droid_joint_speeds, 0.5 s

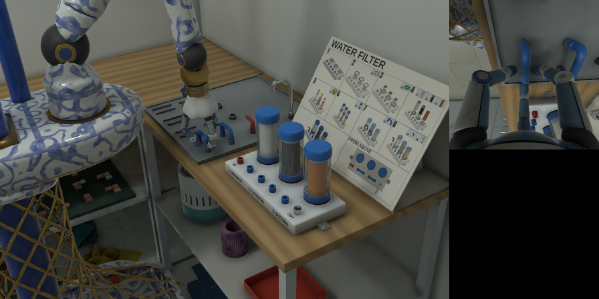R joints 13 34 -9 139 54 8 -45, 354 -107 40, 7 0 -100, 88 -47 6, 28, tips 0 -22 147, 19 11 147, -19 11 146. Torso joints 584. Base. Camera -135 -1278 782, 36 77 -52, 89 -45 -6

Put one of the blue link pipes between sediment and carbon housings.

[0.00, 0.00, 0.00, 0.00, 0.00, 0.00, 0.00, 0.93, 0.000, 0.016, 0.000, -0.014, -0.008, 0.000, 0.012, -0.006, 0.000, 0.000, 0.000, 0.000, 0.000]
